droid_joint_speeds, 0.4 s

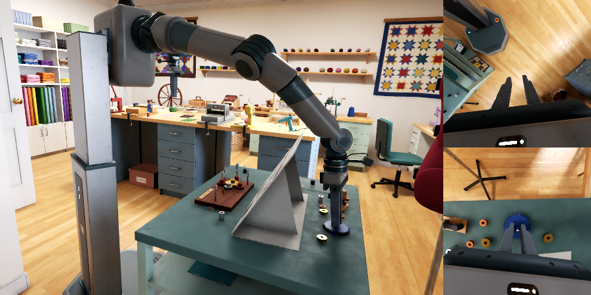R joints 42 77 -92 51 -70 40 42, 353 -863 29, 4 -13 -99, -96 -29 0, 17. L joints 117 56 -124 134 -87 72 -118, 440 278 339, 0 0 -100, 21 98 0, 31. Torso joints 926. Base. Camera -433 -1224 442, 63 74 -24, 77 -64 4

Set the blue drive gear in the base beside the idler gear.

[0.24, 0.45, 0.10, 0.68, -0.42, 0.22, 0.20, 1.00, 0.00, 0.00, 0.00, 0.00, 0.00, 0.00, 0.00, 0.76, 0.000, 0.000, 0.000, 0.000]
